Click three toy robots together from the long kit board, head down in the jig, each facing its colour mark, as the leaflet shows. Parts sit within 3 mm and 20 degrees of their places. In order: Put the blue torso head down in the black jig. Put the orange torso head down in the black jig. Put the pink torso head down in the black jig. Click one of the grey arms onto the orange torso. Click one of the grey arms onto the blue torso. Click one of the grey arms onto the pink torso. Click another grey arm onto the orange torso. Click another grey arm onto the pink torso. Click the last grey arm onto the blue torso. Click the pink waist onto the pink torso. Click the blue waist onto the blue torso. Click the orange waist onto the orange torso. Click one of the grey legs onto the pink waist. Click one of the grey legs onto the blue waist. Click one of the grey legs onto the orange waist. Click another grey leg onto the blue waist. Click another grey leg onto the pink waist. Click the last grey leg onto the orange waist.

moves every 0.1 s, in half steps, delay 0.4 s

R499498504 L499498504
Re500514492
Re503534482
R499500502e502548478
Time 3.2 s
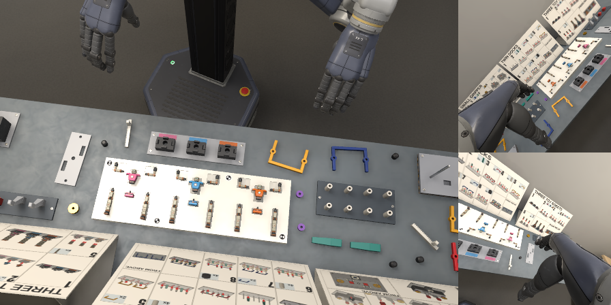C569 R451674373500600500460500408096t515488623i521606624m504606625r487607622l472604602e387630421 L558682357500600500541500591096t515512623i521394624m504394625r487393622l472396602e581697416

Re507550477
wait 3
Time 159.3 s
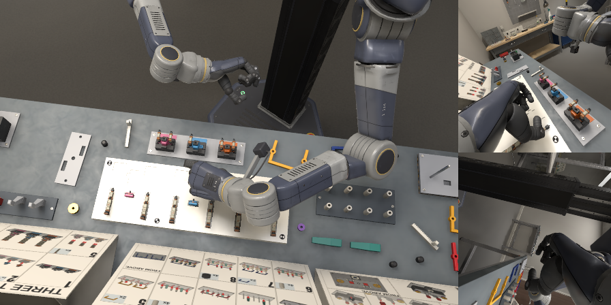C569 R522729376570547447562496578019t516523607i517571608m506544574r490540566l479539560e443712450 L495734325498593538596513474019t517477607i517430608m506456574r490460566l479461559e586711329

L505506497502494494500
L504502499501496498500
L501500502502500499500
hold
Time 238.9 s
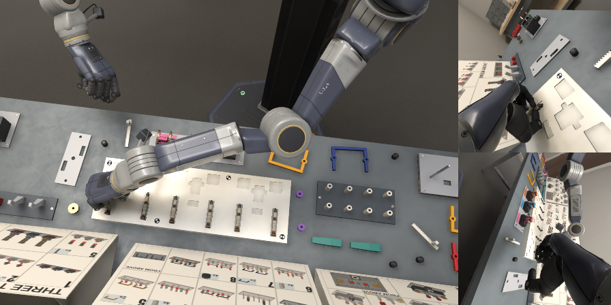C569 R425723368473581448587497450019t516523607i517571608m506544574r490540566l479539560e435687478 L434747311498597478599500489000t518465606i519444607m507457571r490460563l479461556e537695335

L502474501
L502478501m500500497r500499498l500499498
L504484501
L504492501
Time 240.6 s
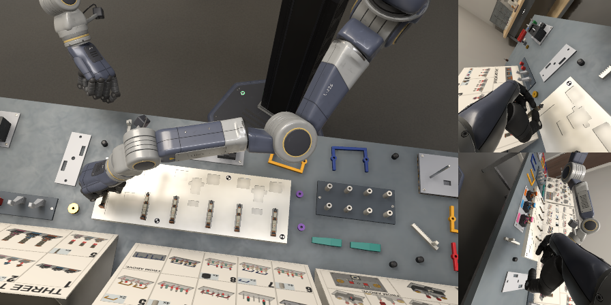C569 R425723368473581448587497450019t516523607i517571608m506544574r490540566l479539560e435687478 L435732313497596471599500489000t518465606i519445608m507455562r490457556l478458551e538692331

L518488530463502504500
L522512531462502502500
L524524534462500502500e509520505
L525528536463500504500e507520506
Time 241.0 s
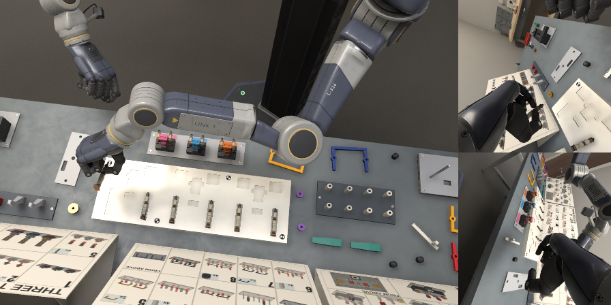C569 R425723368473581448587497450019t516523607i517571608m506544574r490540566l479539560e435687478 L437714318493585447599500488000t518465606i519445608m507455562r490457556l478458551e540688328

L526522534463500504500
L527512535463500504500
L529504537463500504500
L529502537463500504500
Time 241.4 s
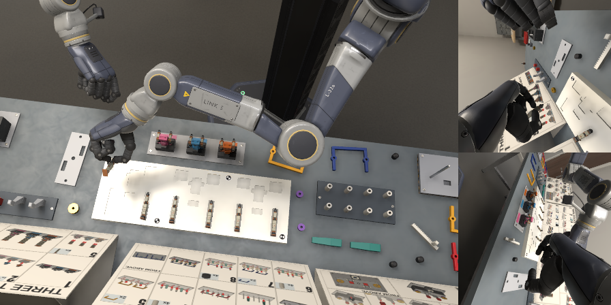C569 R425723368473581448587497450019t516523607i517571608m506544574r490540566l479539560e435687478 L441717324491567426599499487000t518465606i519445608m507455562r490457556l478458551e543692328

L529506535463498506500
L532512534463498506500
L534518535463500506500
L535522537463500506500e494512515
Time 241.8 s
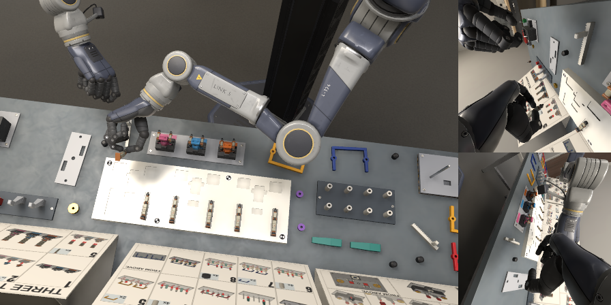C569 R425723368473581448587497450019t516523607i517571608m506544574r490540566l479539560e435687478 L447718331489543411599499487000t518465606i519445608m507455562r490457556l478458551e544696330

L535520537463500506500
L536516535463500506500
L534512533465500507500
L530506527471500506500
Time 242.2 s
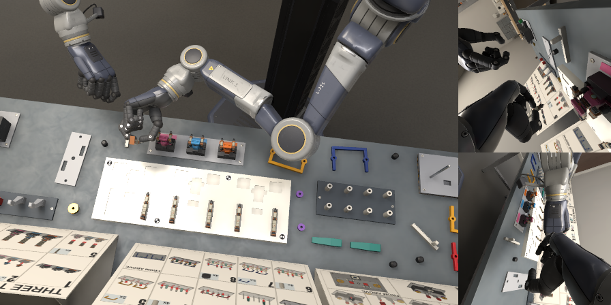C569 R425723368473581448587497450019t516523607i517571608m506544574r490540566l479539560e435687478 L453721339487516402599500487000t518465606i519445608m507455562r490457556l478458551e543700333

L525504522478500504500
L516516511487498502500
L508526502
L504524499
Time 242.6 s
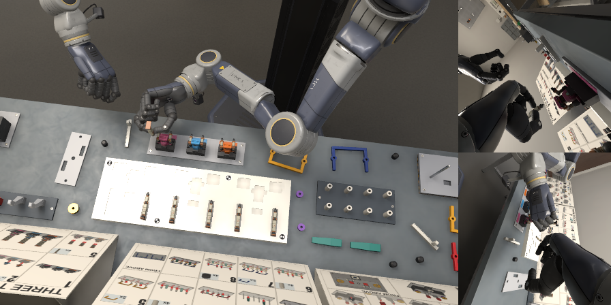C569 R425723368473581448587497450019t516523607i517571608m506544574r490540566l479539560e435687478 L461723346486489402599502486000t518465606i519445608m507455562r490457556l478458551e542703337

L504516501
L502510501
hold
hold
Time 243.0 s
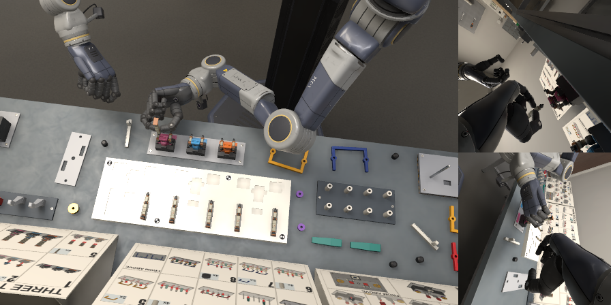C569 R425723368473581448587497450019t516523607i517571608m506544574r490540566l479539560e435687478 L463727348487481403599502487000t518465607i519445608m507455562r490457556l478458551e541706340

L504500499
hold
hold
hold
L504500501498502499500
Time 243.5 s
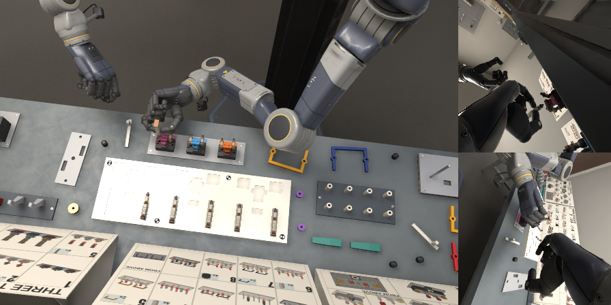C569 R425723368473581448587497450019t516523607i517571608m506544574r490540566l479539560e435687478 L463729348487481403599502487000t518465607i519445608m507455562r490457556l478458551e541707341

L506504502
L504506499
L504506499
L504506501
L502506501
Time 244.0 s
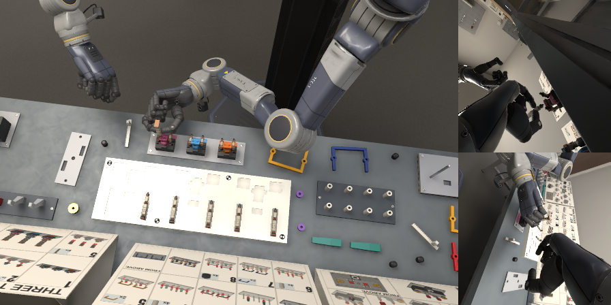C569 R425723368473581448587497450019t516523607i517571608m506544574r490540566l479539560e435687478 L463729348486480403599502486000t518465607i519445608m507455562r490457556l478458551e542707341

L502506501499502502500
L502506501
hold
L504504501t502494497i501506496
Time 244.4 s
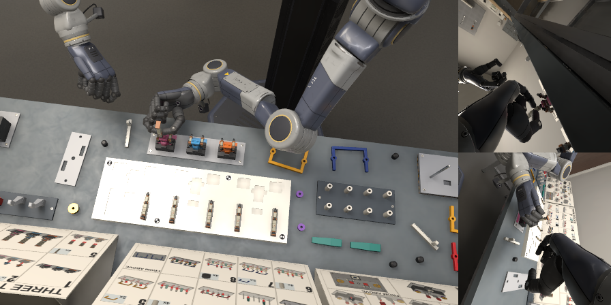C569 R425723368473581448587497450019t516523607i517571608m506544574r490540566l479539560e435687478 L464731348486480403599502486000t518465607i519445608m507455562r490457556l478458551e542707341

hold
hold
L502496499
L502492499
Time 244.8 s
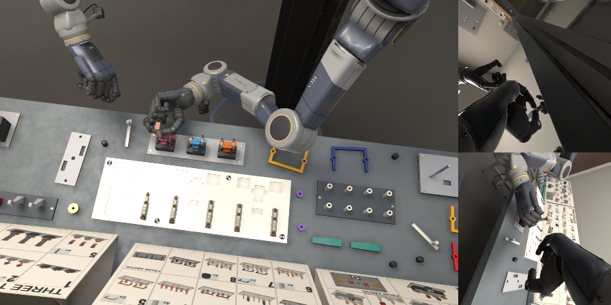C569 R425723368473581448587497450019t516523607i517571608m506544574r490540566l479539560e435687478 L464732348486480403599503485000t517464606i519445607m507455562r490457556l478458551e542708341

L502490499
hold
hold
L504496501
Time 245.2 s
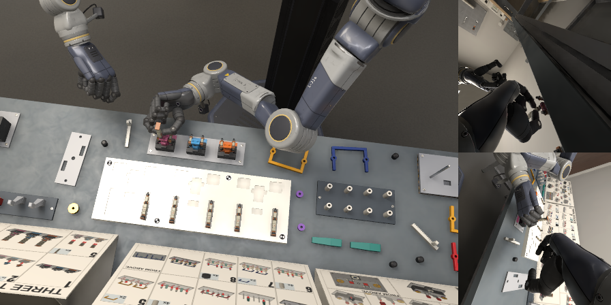C569 R425723368473581448587497450019t516523607i517571608m506544574r490540566l479539560e435687478 L464731348486480403599502485000t517465606i519445607m507455562r490457556l478458551e542708341

hold
L502498501
hold
hold
